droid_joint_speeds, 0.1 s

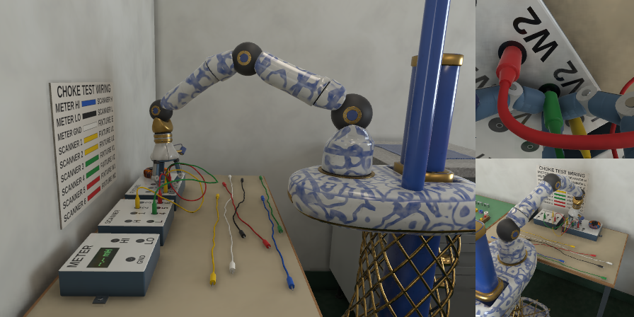R joints 17 59 1 69 6 60 -135, 603 -133 859, -8 12 -99, -43 89 15, 3, tips 0 -17 132, 6 5 132, -4 1 131. Torso joints 569. Base. Camera 413 1010 1210, -3 -98 -21, -100 3 3

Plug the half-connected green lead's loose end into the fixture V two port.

[0.00, -0.01, 0.00, 0.02, 0.00, -0.01, 0.00, 1.00, 0.000, 0.000, 0.000, 0.000, 0.000, 0.000, 0.000, 0.000, 0.000, 0.000, 0.000, 0.000, 0.00]
